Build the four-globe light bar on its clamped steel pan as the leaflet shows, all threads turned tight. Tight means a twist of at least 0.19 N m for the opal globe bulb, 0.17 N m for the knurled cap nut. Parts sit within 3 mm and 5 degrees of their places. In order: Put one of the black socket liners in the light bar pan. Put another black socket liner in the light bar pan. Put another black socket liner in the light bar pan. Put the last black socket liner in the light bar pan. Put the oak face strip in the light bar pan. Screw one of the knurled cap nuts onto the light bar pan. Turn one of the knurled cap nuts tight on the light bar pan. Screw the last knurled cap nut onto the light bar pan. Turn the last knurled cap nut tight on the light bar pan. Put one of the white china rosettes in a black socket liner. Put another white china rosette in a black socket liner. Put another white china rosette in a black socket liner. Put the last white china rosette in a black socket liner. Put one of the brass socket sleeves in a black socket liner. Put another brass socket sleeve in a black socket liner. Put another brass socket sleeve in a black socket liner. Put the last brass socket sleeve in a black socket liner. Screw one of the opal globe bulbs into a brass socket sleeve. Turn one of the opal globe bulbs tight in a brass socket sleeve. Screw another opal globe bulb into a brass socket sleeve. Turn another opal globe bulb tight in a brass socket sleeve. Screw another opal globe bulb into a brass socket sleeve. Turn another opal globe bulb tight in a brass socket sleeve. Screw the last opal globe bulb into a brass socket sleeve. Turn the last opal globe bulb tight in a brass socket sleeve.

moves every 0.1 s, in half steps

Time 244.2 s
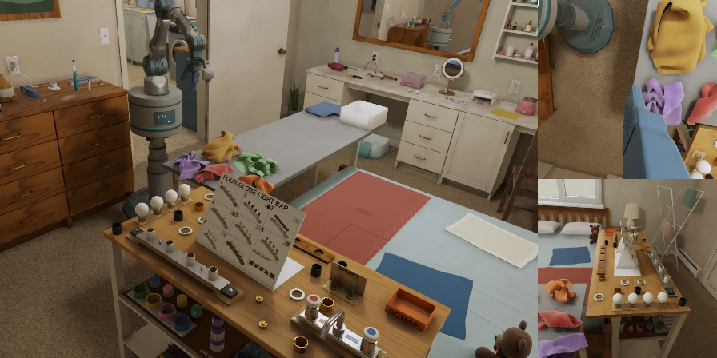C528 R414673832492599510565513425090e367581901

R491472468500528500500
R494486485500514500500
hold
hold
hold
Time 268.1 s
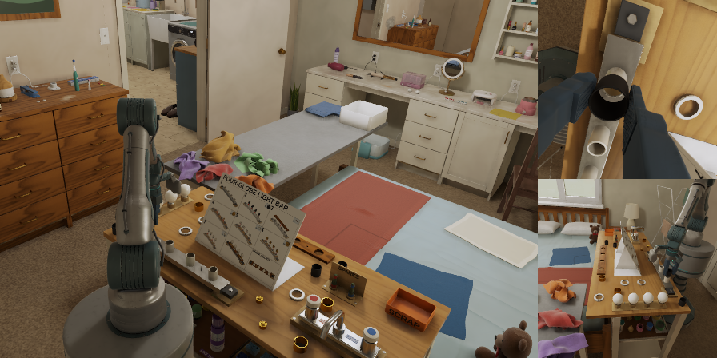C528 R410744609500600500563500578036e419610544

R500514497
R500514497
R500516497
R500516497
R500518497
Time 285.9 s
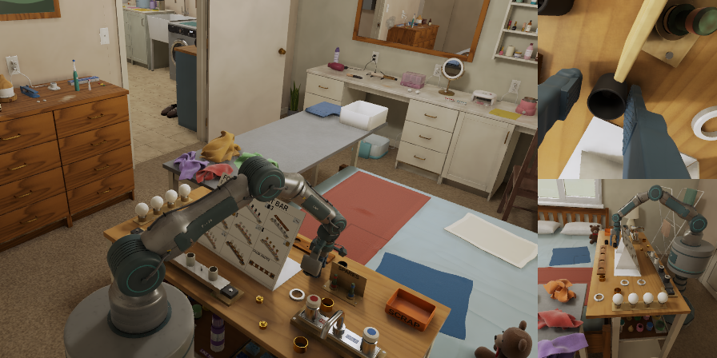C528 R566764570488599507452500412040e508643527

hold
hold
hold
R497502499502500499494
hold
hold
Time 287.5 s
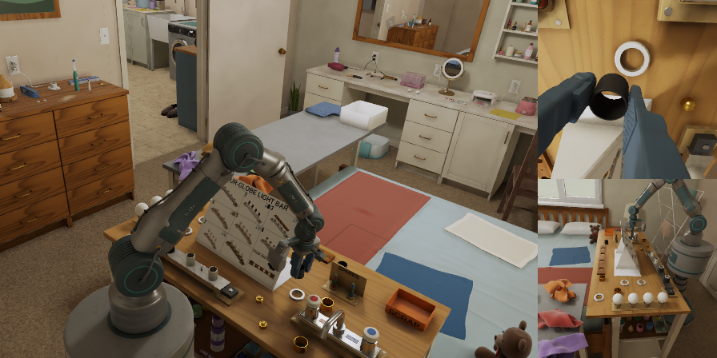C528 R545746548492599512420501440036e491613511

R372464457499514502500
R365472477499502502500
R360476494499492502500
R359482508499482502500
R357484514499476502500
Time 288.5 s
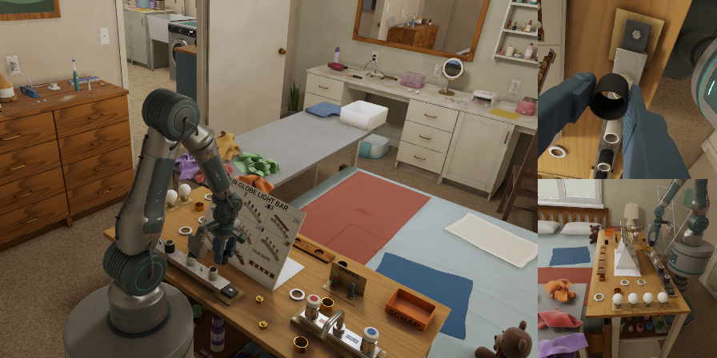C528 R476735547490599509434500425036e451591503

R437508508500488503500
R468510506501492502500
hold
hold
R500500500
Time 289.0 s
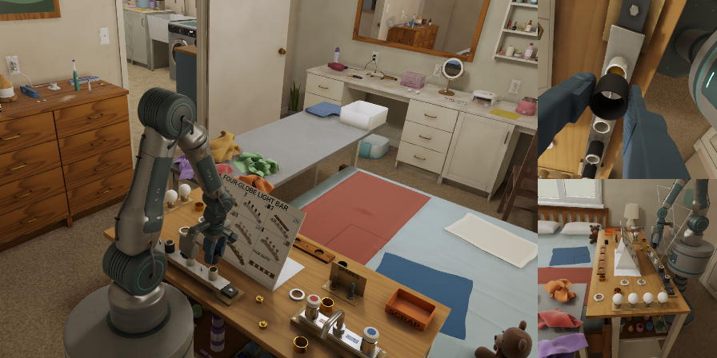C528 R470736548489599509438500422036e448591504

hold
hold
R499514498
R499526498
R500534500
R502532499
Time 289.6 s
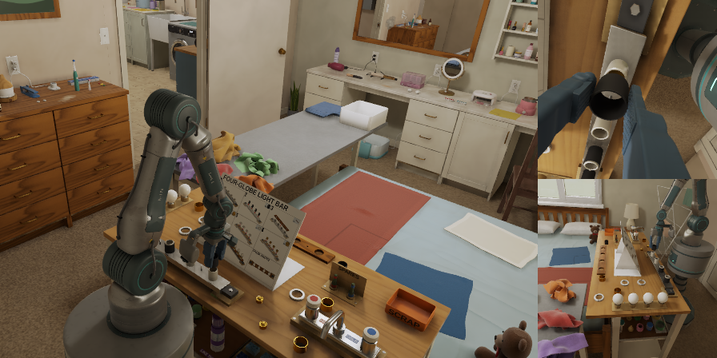C528 R471741548489599509438500422036e451592508

R500526497
R499520498
R499516498
R499516498
R499516498
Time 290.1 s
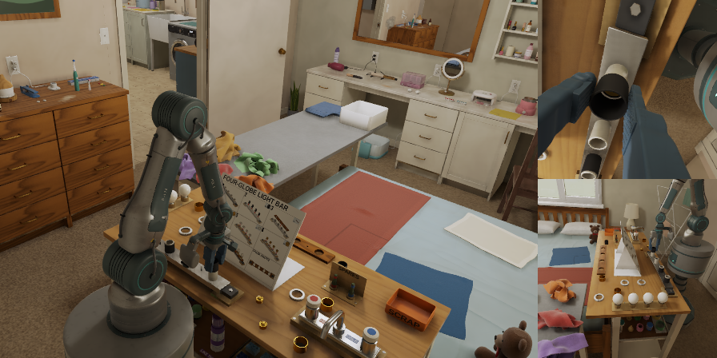C528 R471745548489599509438500422036e454595512

R499516498
R499520498
R499522498
R499524498
R498524497
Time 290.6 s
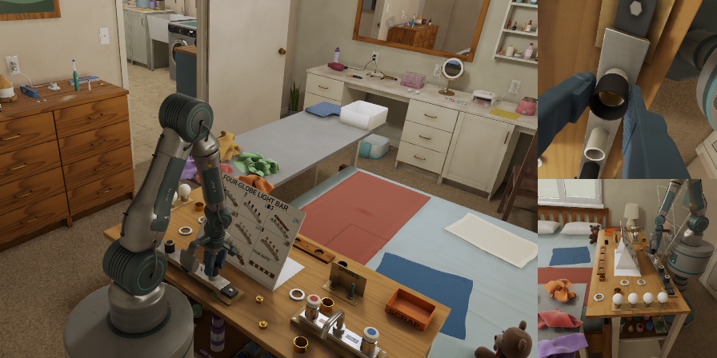C528 R471750548489599509438500422036e458597517

R499524498
R499524498
R499520498
R499516498
R499510498
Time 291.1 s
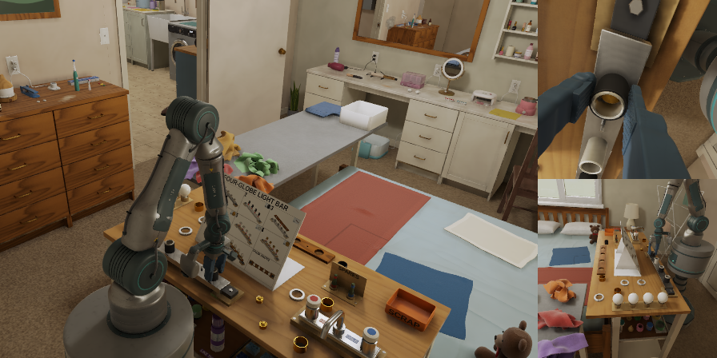C528 R471755548489599509438500422036e461600521

R499506498
hold
hold
R499504498500500500514
hold
hold
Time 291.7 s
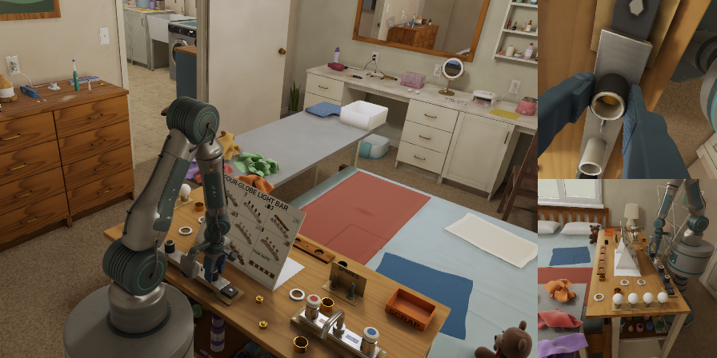C528 R471755548489599509438500422041e461601522

hold
R499498498
R496478495
R495456494
R499446493500502500500
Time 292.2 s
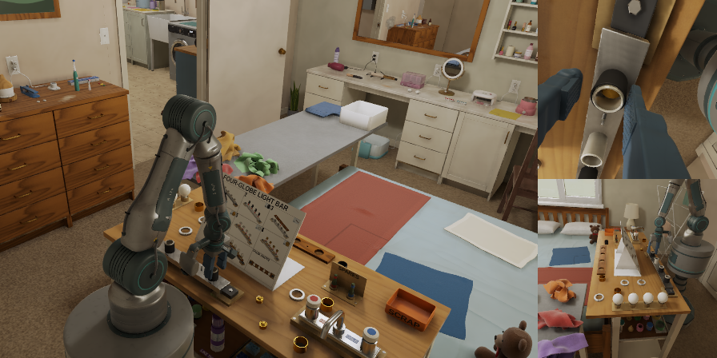C528 R470751548489599509438500422050e458598518

R512448496500506500508
R539456497500514500500
R567466497500524500500
R598474494499536498500
R620478493496544498500
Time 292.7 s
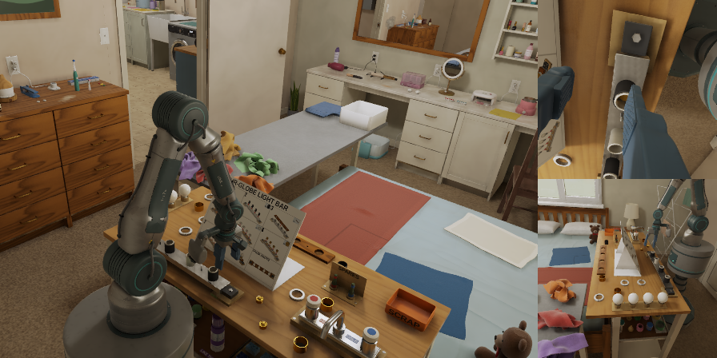C528 R483740547491599510426500433058e457593507

R630478492497548497500
R633478492497548498500
R634478496495542497500
R635480502495534497500
R636484510495520496500
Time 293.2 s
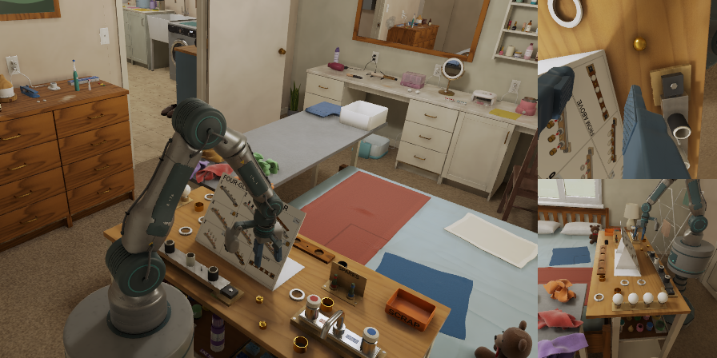C528 R513735546495599509407499462058e469597506

R634488519495506496500
R634494529495490496500
R631496539496480494500
R627498549496472494500
R623498558496468494500
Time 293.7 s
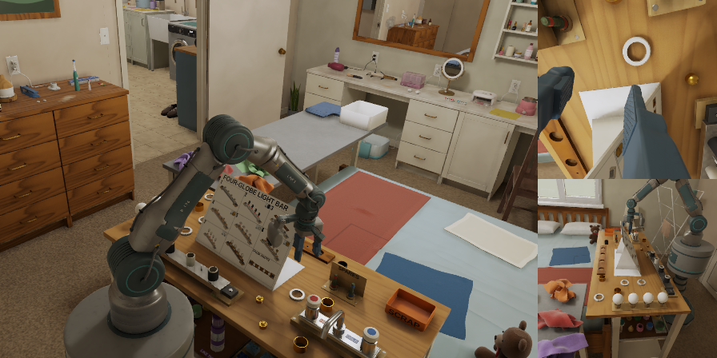C528 R550732553497600505410499457058e486610513

R620504564495468496500
R615510570496468495500
R609526575499472494500
R601542575499478494500
R584562565499486494500
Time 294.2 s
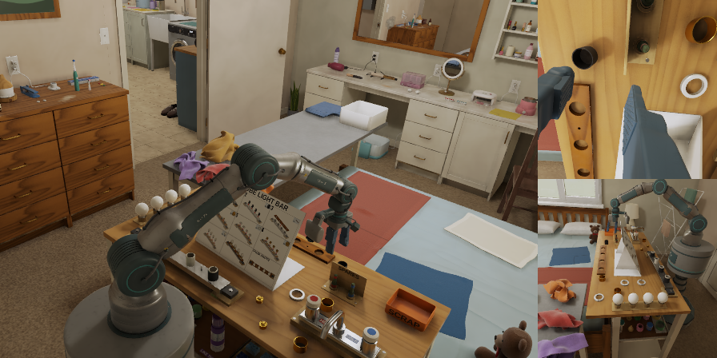C528 R577735568498600501422499438058e504635525

R561574552
R534572534501496498500
R514558517501498498500
R502534507
hold
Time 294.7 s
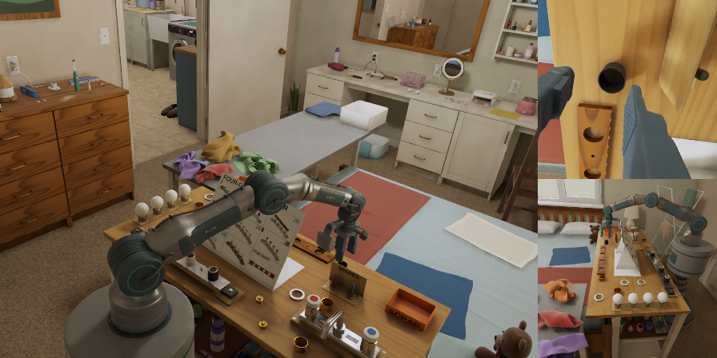C528 R589750577499600500425499434058e512656530

hold
hold
hold
R499518499
R500534497
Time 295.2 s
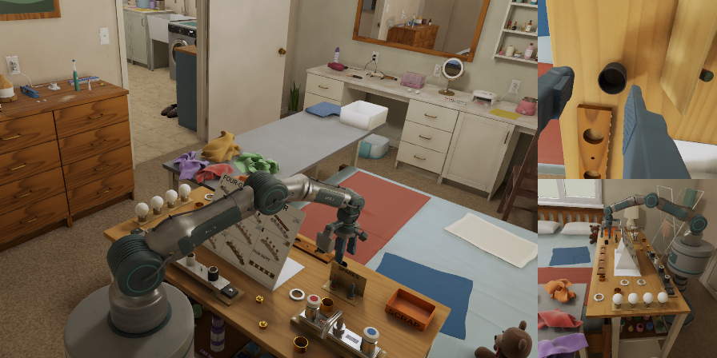C528 R589753577499600500425500434058e512656530

R501544496
R501540496
R498538496
R499534499
R497528500
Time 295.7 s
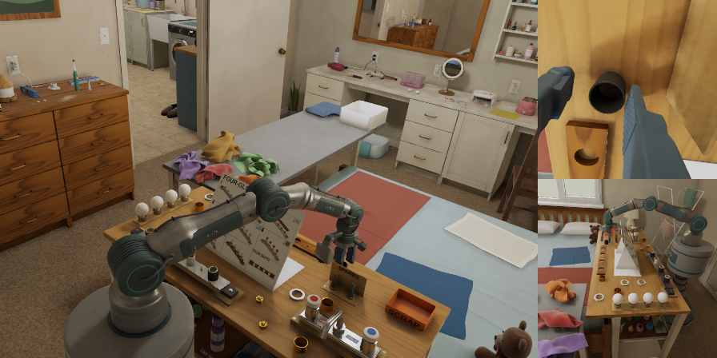C528 R589761577499600500425500434058e514662531

R497520500
R499510501
R500506500
hold
hold
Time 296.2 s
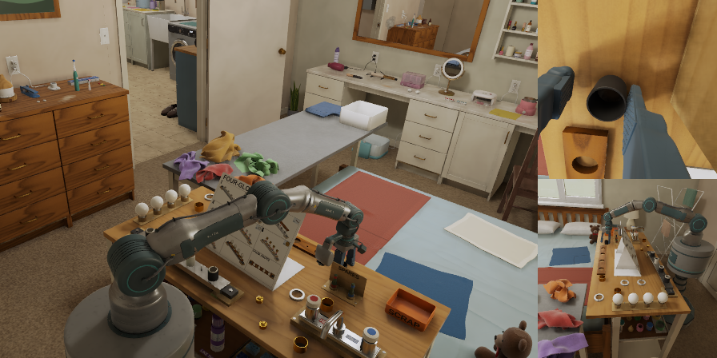C528 R590765577499600500425500434058e514665531

R497500500501500499474
hold
hold
hold
hold
hold
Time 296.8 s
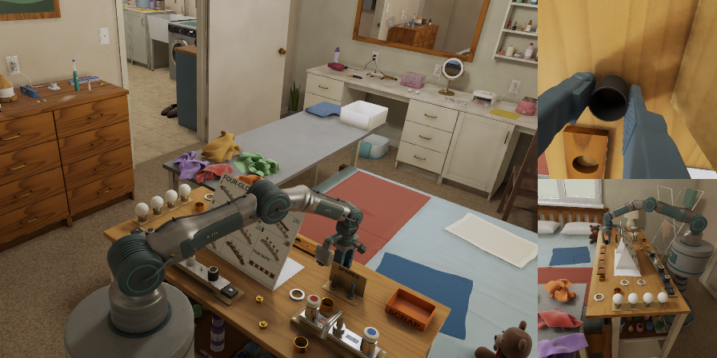C528 R590764577500600501425500434037e514664531

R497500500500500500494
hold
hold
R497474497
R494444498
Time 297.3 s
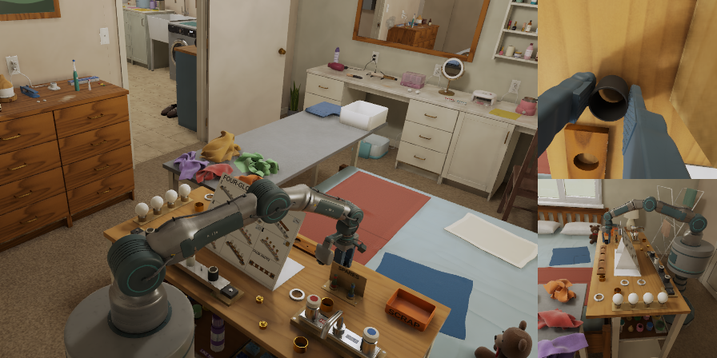C528 R590762577500600501425500434036e514663531

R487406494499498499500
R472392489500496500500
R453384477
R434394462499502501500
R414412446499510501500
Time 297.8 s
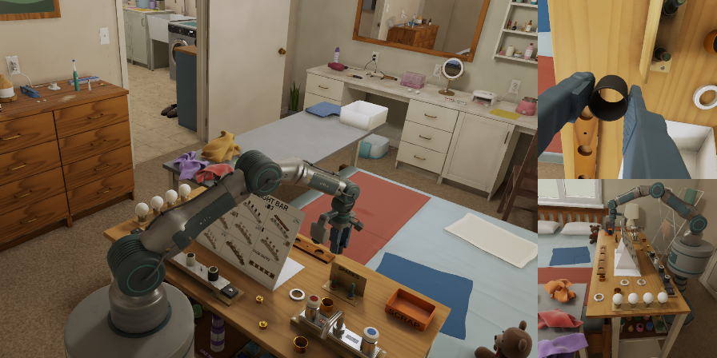C528 R582738573501600501426501433038e505638526

R400434434499518501500
R388456427499526502500
R384470427499530502500
R379482435499528502500
R374488445499524502500
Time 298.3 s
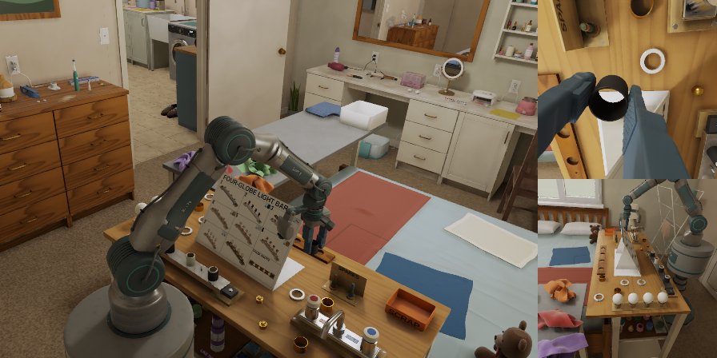C528 R555726556502600501413502450037e486610514

R366494459498518503500
R363498472498512504500
R360504489
R360508502499498502500
R362512513501490503500
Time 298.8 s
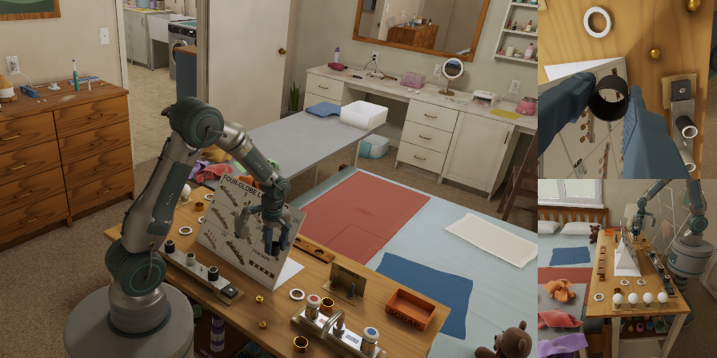C528 R518726551501600500410501457037e465597508

R362514521501484503500
R364518526501478503500
R364520529499474502500
R366522530501472503500
R365522531501472503500
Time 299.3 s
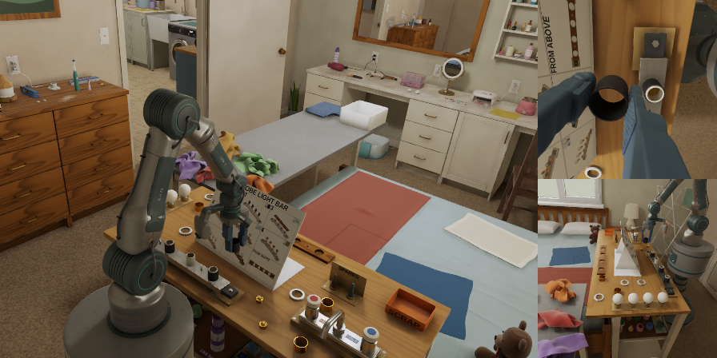C528 R484730558501600500420501439037e450592508

R365522533500472503500
R367520532500472503500
R376520529501474501500
R389520523501478501500
R416522519501484504500
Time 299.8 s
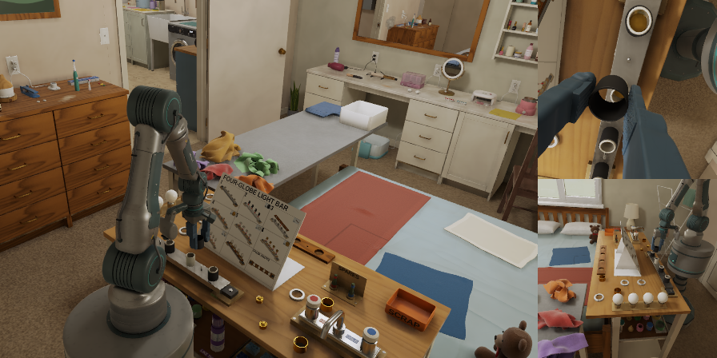C528 R454734565502600500435501424037e439592512

R442522513501490504500
R470516507
R488508502
hold
hold
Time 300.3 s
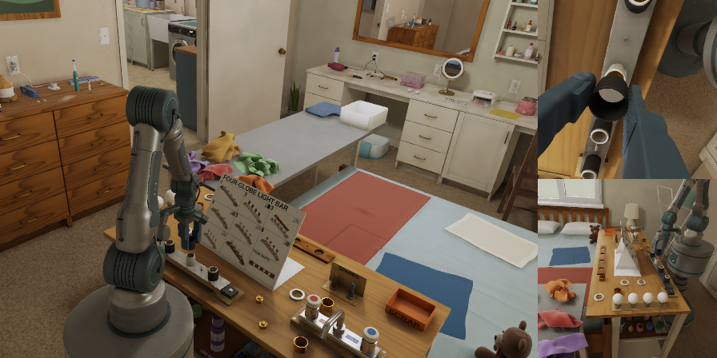C528 R449737566500600500437500422037e437593516

hold
hold
hold
R502502499
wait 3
R498514497
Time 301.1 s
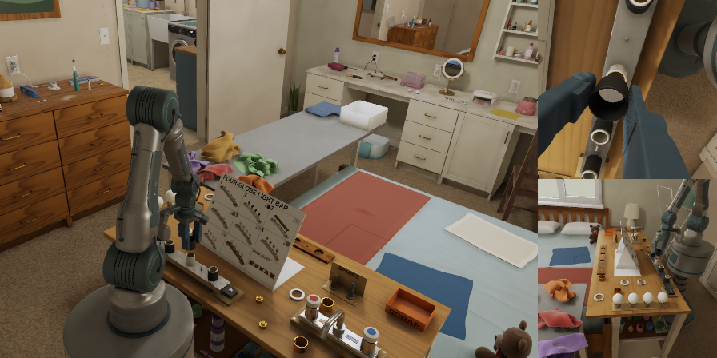C528 R449737566500600500437500422037e437593516

R498526497
R500534497
R500532497
R500526497
R499520498
